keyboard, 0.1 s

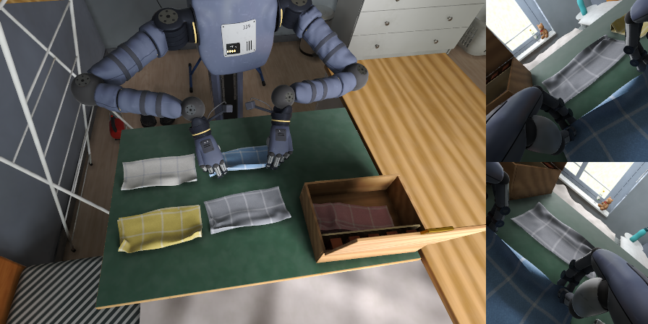R -72 765 506, 14 99 -4, 34 -9 -94, 0, tips 16 42 122, 24 56 124, 6 55 123, -10 43 56, -22 42 51. L 93 764 537, -11 99 -9, -3 9 100, 0, tips 16 -42 123, 23 -57 125, 6 -56 124, -10 -43 56, -22 -42 51. Base. Camera 799, 0 82 58, 100 0 0

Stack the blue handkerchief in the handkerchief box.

R> d1 r11 w1 L> d1 r11 w1
